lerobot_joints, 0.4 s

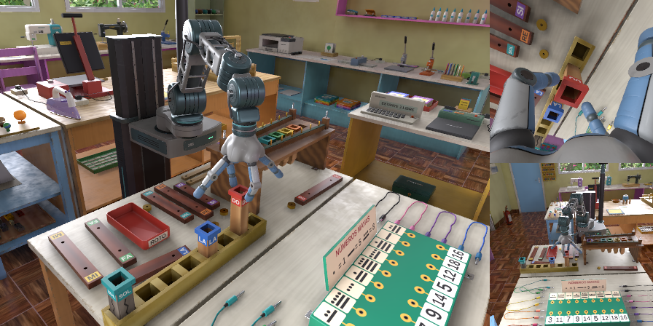R joints 23 0 28 88 0 65 -3, 607 -229 184, 0 0 -100, 94 -35 0, 61, tips 0 -40 157, 124 0 138, 0 40 158, -124 0 138. Torso joints 569. Base. Camera 1100 -846 642, -56 71 -44, 77 63 5
{"j1.pos": 22.7, "j2.pos": -0.1, "j3.pos": 27.5, "j4.pos": 88.0, "j5.pos": 0.4, "j6.pos": 64.5, "j7.pos": -2.5, "grip.pos": 38, "thumb_x.pos": 0.0, "thumb_y.pos": -39.9, "thumb_z.pos": 157.1, "index_x.pos": 123.7, "index_y.pos": 0.0, "index_z.pos": 138.1, "middle_x.pos": 0.0, "middle_y.pos": 40.0, "middle_z.pos": 157.7, "ring_x.pos": -123.9, "ring_y.pos": 0.0, "ring_z.pos": 138.1, "t1.pos": 568.7, "forward.pos": 0.0, "left.pos": 0.0, "turn_left.pos": 0.0}

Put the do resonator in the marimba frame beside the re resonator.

{"j1.pos": 22.6, "j2.pos": -0.1, "j3.pos": 27.8, "j4.pos": 88.6, "j5.pos": 0.3, "j6.pos": 63.7, "j7.pos": -2.5, "grip.pos": 34, "thumb_x.pos": 0.0, "thumb_y.pos": -35.9, "thumb_z.pos": 157.1, "index_x.pos": 123.1, "index_y.pos": 0.0, "index_z.pos": 138.5, "middle_x.pos": 0.0, "middle_y.pos": 34.0, "middle_z.pos": 157.7, "ring_x.pos": -123.6, "ring_y.pos": 0.0, "ring_z.pos": 138.0, "t1.pos": 568.7, "forward.pos": 0.0, "left.pos": 0.0, "turn_left.pos": 0.0}
